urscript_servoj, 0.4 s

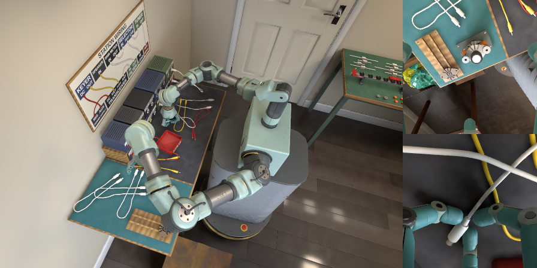R joints 81 32 -92 90 113 -101 -42, 536 -168 -1, 0 -1 -100, -66 75 0, 15, tips 0 -18 132, 11 6 132, -14 8 132. L joints 120 49 -93 98 -118 136 -89, 458 282 310, 0 0 -100, 0 -100 0, 142, tips 0 82 147, 71 -41 147, -71 -41 147. Torso joints 263. Base. Camera 201 659 1190, 9 -55 -83, -97 -23 5
servoj([1.4104, 0.5610, -1.5982, 1.5656, 1.9701, -1.7563, -0.7329]) # right
rq_move(228) # right
set_thumb([0.000, -0.018, 0.132]) # right
set_index([0.011, 0.006, 0.132]) # right
set_middle([-0.014, 0.008, 0.132]) # right
servoj([2.0972, 0.8503, -1.6190, 1.7038, -2.0591, 2.3683, -1.5527]) # left
rq_move(0) # left
set_thumb([0.000, 0.082, 0.147]) # left
set_index([0.071, -0.041, 0.147]) # left
set_middle([-0.071, -0.041, 0.147]) # left
set_torso([0.263])
set_base([0.000, 0.000, 0.0000])

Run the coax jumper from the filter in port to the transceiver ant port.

servoj([1.4088, 0.5607, -1.5993, 1.5643, 1.9691, -1.7562, -0.7327]) # right
rq_move(234) # right
set_thumb([0.000, -0.018, 0.133]) # right
set_index([0.005, 0.003, 0.132]) # right
set_middle([-0.015, 0.008, 0.132]) # right
set_base([0.000, 0.000, -0.0002])
